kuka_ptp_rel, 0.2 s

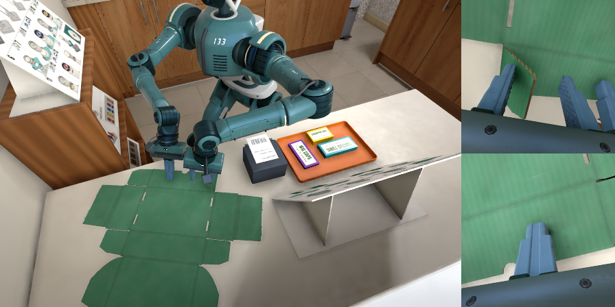R joints 86 -13 -90 60 -114 67 -135, 536 193 18, 41 26 -88, 53 -85 0, 0. L joints 113 61 -115 98 -76 73 69, 485 307 56, 11 -15 -98, 57 -80 19, 50. Torso joints 237. Base. Camera 727 688 717, -44 -45 -78, -67 74 -4

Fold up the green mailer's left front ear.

R: GRIP(0.2)
L: PTP_REL {A1 1.48, A2 -2.24, A3 -2.28, A4 -0.79, A5 -1.36, A6 5.36, A7 1.13}
